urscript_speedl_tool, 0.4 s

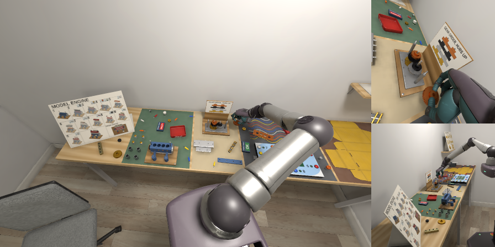R 347 780 639, -2 100 2, -65 -2 76, 7, tips 18 31 107, 19 61 108, 6 45 63, -10 43 56, -22 42 51. Base. Camera 879, 0 78 63, 100 0 0

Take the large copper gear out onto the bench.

speedl(in_tool([-0.011, -0.018, 0.158, 0.00, 0.00, 0.00]), a=5)
rq_move(255)
set_thumb([0.000, 0.000, 0.000])
set_index([0.000, 0.000, 0.000])
set_middle([0.000, 0.000, 0.000])
set_ring([0.000, 0.000, 0.000])
set_little([0.000, 0.000, 0.000])
set_base([0.000, 0.000, 0.000])
